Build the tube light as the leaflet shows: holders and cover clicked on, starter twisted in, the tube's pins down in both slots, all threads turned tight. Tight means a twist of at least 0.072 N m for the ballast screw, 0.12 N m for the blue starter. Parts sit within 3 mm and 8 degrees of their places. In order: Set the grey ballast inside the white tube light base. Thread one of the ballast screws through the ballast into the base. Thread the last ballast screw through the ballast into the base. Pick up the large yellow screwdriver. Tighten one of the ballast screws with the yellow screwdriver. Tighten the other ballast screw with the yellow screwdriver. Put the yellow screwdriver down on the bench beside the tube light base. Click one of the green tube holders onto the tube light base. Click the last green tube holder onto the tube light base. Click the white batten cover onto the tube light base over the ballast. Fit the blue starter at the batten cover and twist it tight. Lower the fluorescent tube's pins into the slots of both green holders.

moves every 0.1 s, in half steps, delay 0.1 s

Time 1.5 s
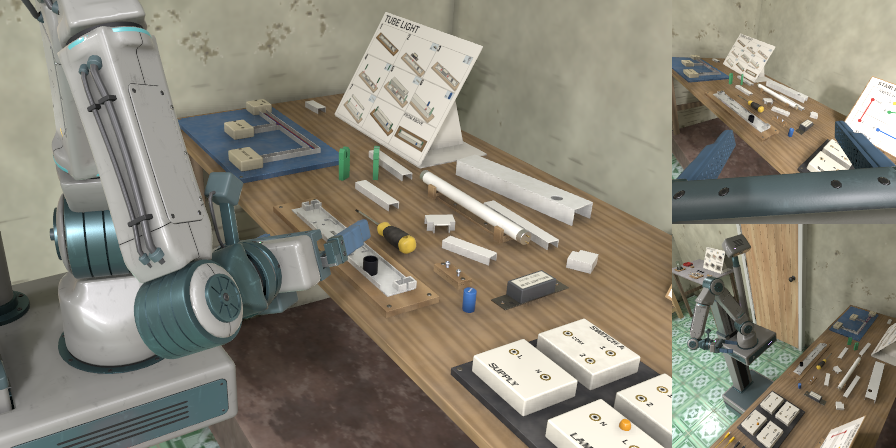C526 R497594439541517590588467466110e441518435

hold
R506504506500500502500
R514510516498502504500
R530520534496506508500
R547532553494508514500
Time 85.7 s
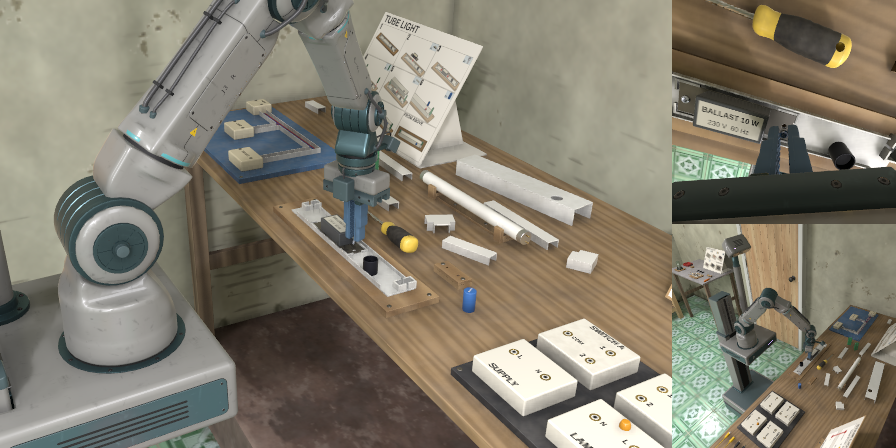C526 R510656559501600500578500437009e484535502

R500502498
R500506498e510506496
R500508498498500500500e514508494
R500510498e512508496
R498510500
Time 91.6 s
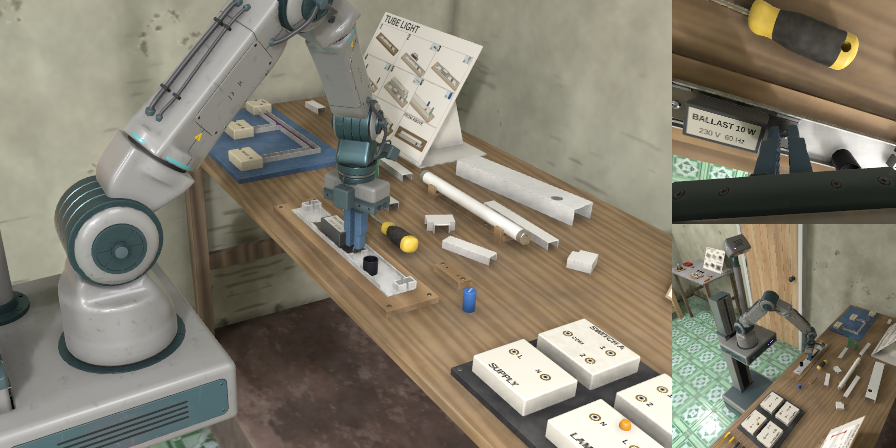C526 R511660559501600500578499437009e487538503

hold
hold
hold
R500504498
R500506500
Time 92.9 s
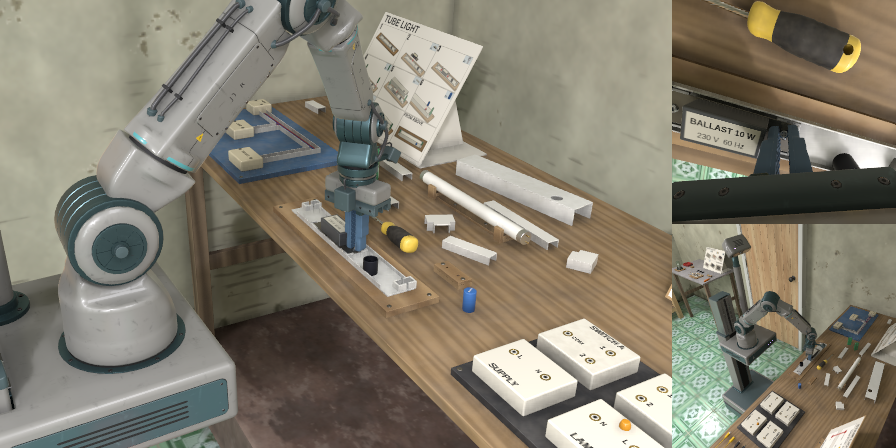C526 R511661560501600500578499437009e488539503

hold
R500500500500500500500
hold
hold
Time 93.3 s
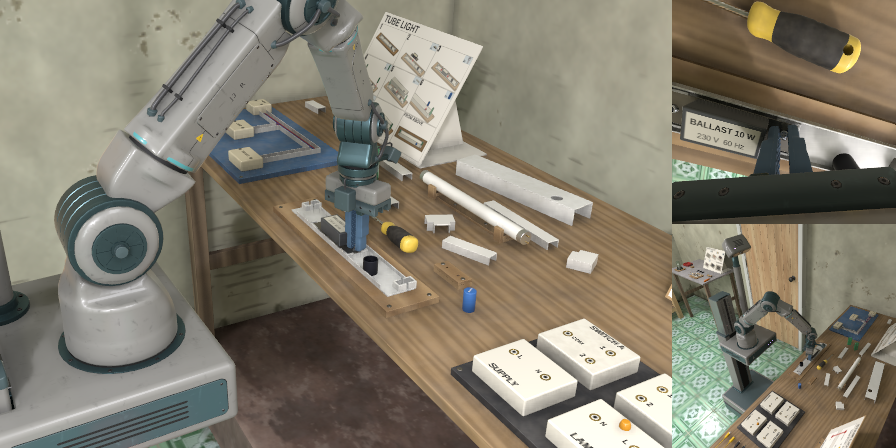C526 R511661560501600500578499437009e488539503

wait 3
R498498498
R498498496
R496498496
R496500494
R496500494
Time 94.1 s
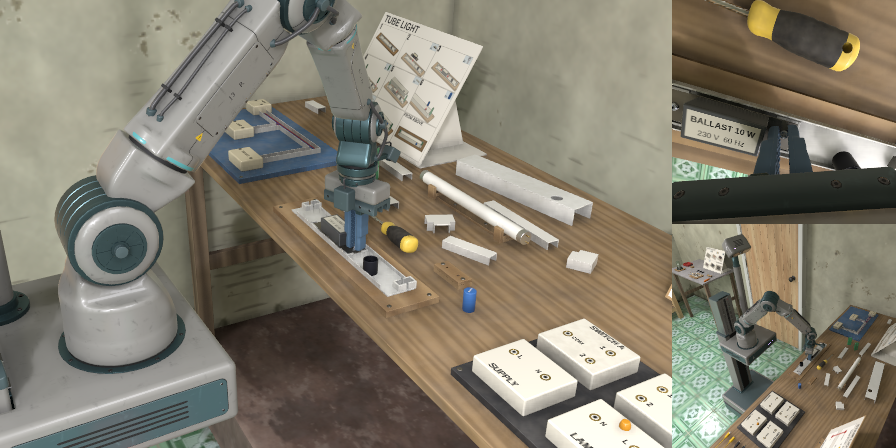C526 R511660559501600500578499437009e488539503

R494502494
R494502494
hold
hold
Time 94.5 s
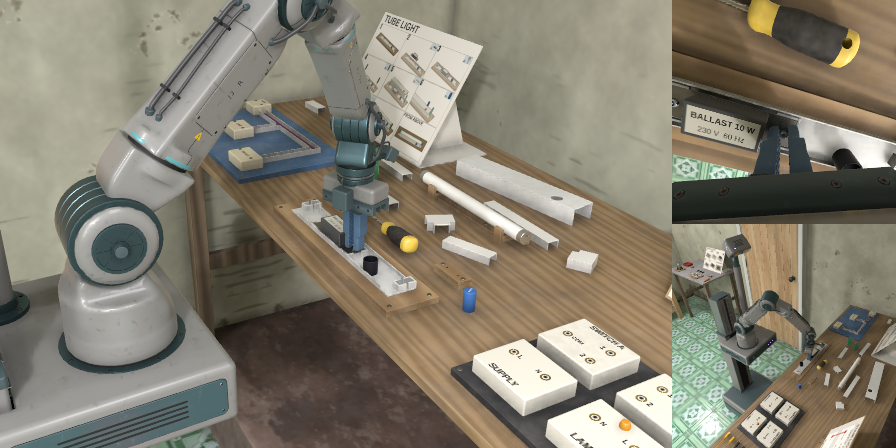C526 R510660559501600500578499437009e487538502

R498504496
hold
hold
R498504496
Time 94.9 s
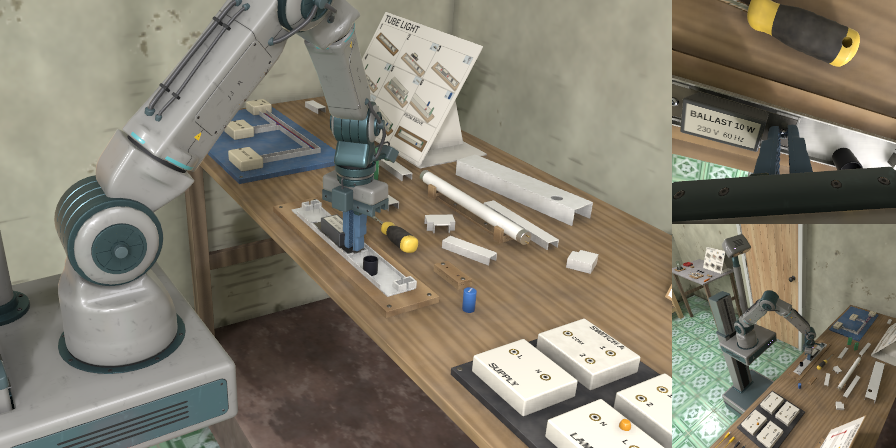C526 R510660559501600500578499437009e487538502

hold
R496504494
hold
hold
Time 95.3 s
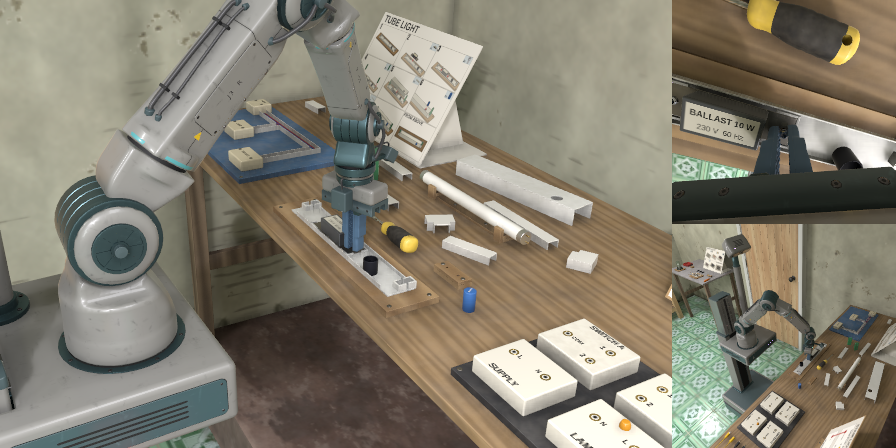C526 R510660558501600500578499437009e487538502

hold
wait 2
R498502498
R500500498
R500500500
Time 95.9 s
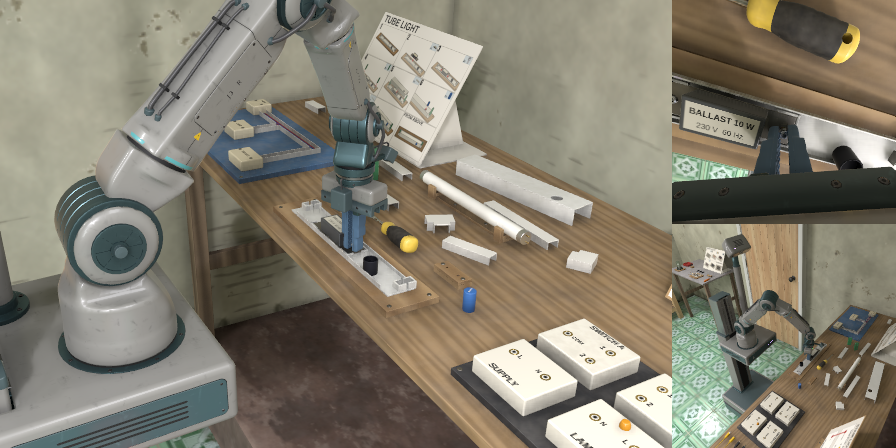C526 R510660558501600500578499437009e487537502

R500500502
hold
hold
R500502500
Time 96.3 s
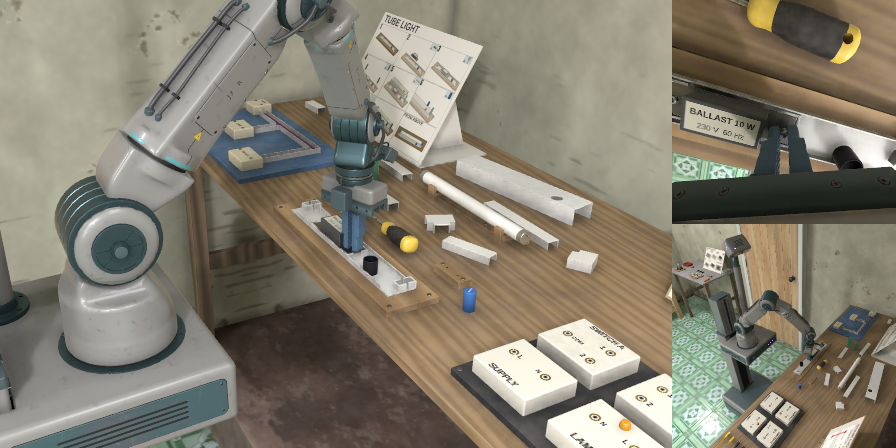C526 R509660558501600500578499437009e487538502

R500504500
hold
hold
hold
R500500500500500500506
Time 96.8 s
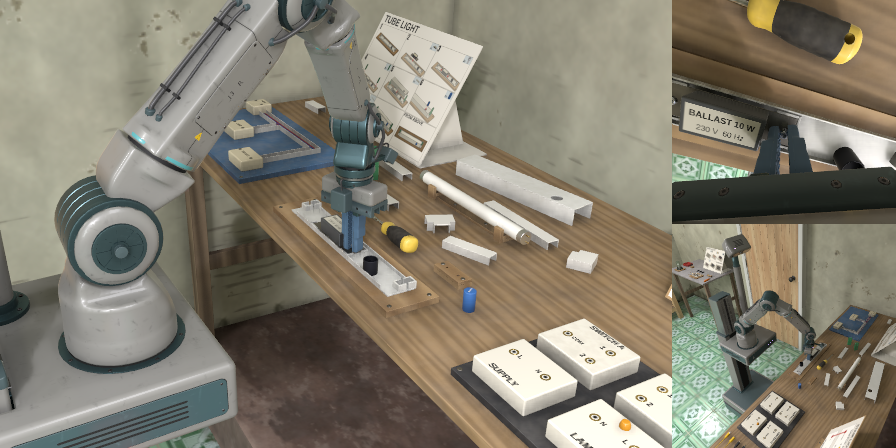C526 R510661558501600500578499437009e487538503

hold
hold
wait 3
R502498500
R504496500
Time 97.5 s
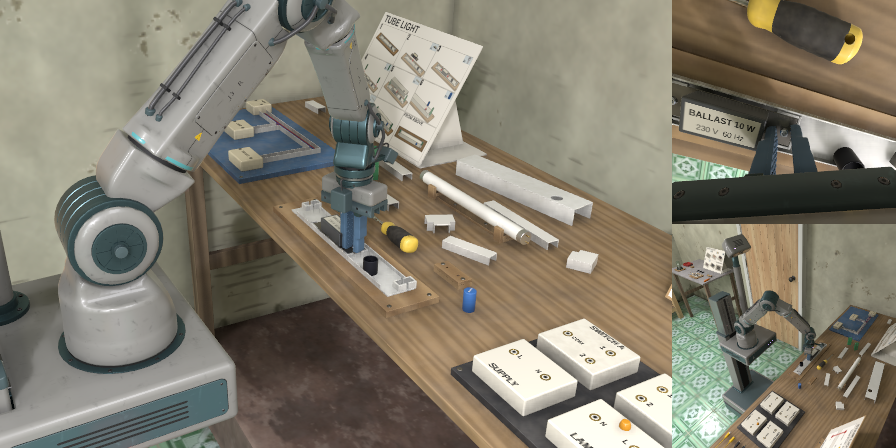C526 R510661558501600500578499437015e487538503

hold
hold
R500500502500500500493
hold
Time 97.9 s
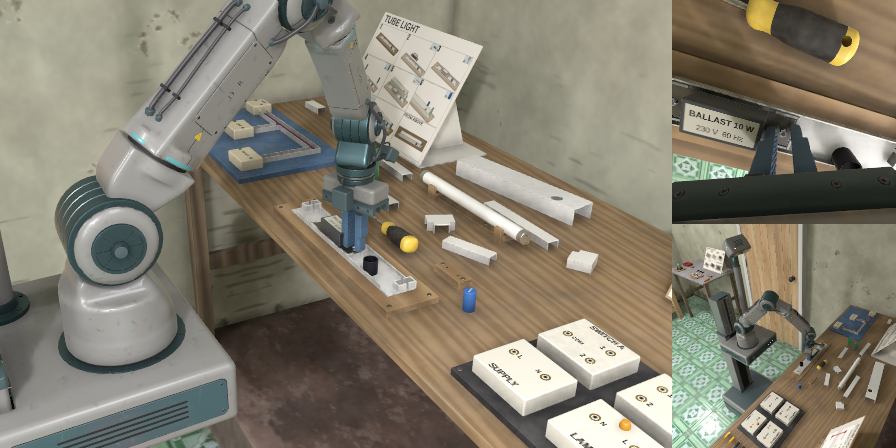C526 R510660558501600500578499437015e487538502

hold
hold
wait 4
R500500500500544500500
R500502498500588500500
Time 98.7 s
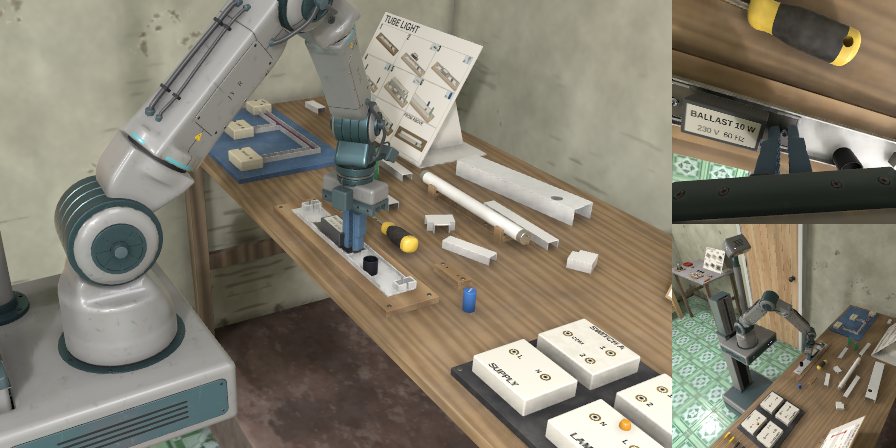C526 R510660559501600500575499434008e487538502

R500502498500606498500
R502502498500606498500
R502502498500608500500
R502502498500608500500
